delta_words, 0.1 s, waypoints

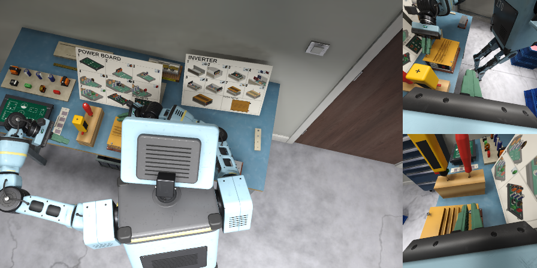R -296 1633 669, -82 57 6, 7 0 100, 8. L -491 1481 493, 80 58 -17, -21 0 -98, 0. Base. Camera 1738, 6 94 34, 100 -6 0

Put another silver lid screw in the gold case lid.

R left 3 down 4 away 8 tipaway 0 close 8 L away 1 tipaway 0 B500500500
